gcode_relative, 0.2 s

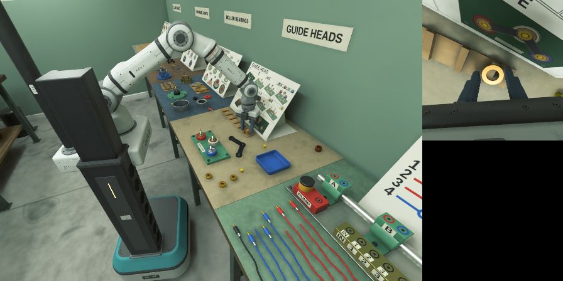R 92 -627 25, -1 0 -100, -65 -76 1, 41. Base. Camera -805 -400 637, 80 -3 -59, -8 -99 -6

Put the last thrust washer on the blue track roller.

G91 G1 X-0.1 Y-0.1 Z-0.3 A0.0 B0.0 C0.0 S24.9
